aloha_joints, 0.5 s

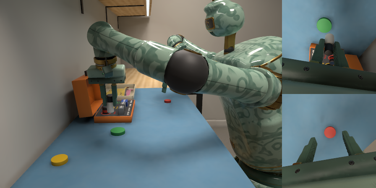R joints 149 45 -99 138 -108 110 -89, 438 -179 850, 17 -12 -98, -59 -81 0, 60. L joints 133 40 -88 82 -111 119 -81, 640 207 896, 1 -19 -98, 100 7 0, 22. Torso joints 70. Base. Camera 467 864 1087, 10 -96 -24, -99 -10 -3
[2.321, 0.692, -1.542, 1.435, -1.939, 2.073, -1.412, 0.20, 2.606, 0.784, -1.722, 2.413, -1.880, 1.917, -1.552, 0.54, 0.070, 0.000, 0.000, 0.000]

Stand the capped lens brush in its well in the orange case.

[2.292, 0.456, -1.487, 1.389, -1.937, 2.020, -1.194, 0.09, 2.606, 0.785, -1.722, 2.414, -1.880, 1.916, -1.552, 0.54, 0.070, 0.000, 0.000, 0.000]
